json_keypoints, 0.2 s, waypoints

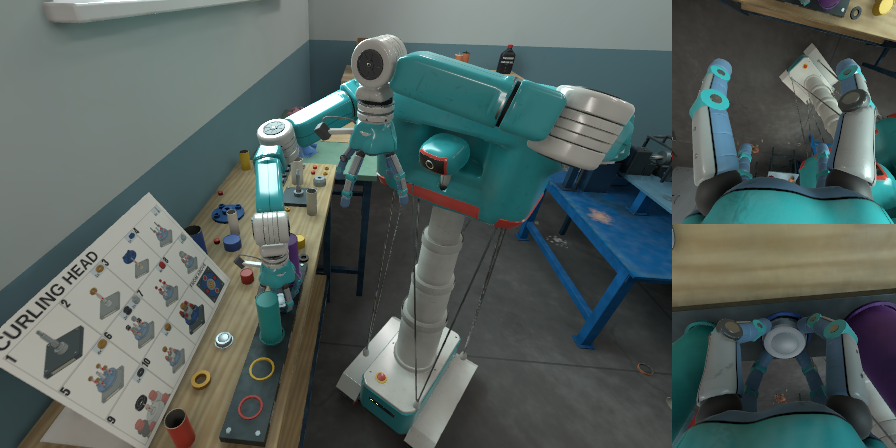R 531 -177 35, -1 1 -100, -96 27 1, 42, tips 0 -27 123, 28 0 123, 0 29 123, -28 0 123. L 418 -23 356, 0 0 -100, 0 -100 0, 126, tips 0 73 123, 73 0 123, 0 -73 123, -73 0 123. Base. Camera 902 287 663, -64 -51 -57, -63 77 2
{"right": {"points": [532.6, -178.1, 155.1, 561.5, -185.9, 34.8, 501.4, -169.1, 35.4], "thumb": [0.0, -27.2, 122.8], "index": [28.0, 0.0, 122.8], "middle": [0.0, 28.6, 122.7], "ring": [-27.6, 0.0, 122.7]}, "left": {"points": [418.4, -22.8, 475.6, 418.2, -95.8, 355.6, 418.2, 50.3, 355.6], "thumb": [0.0, 72.7, 123.1], "index": [72.8, 0.0, 123.1], "middle": [0.0, -72.8, 123.1], "ring": [-72.8, 0.0, 123.1]}, "base": [0.0, 0.0, 0.000]}

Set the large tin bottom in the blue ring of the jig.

{"right": {"points": [532.2, -178.1, 153.5, 554.2, -182.3, 33.3, 507.6, -172.8, 33.8], "thumb": [0.0, -21.0, 120.9], "index": [19.0, -2.0, 119.8], "middle": [0.0, 20.4, 120.5], "ring": [-17.6, -2.0, 119.7]}}
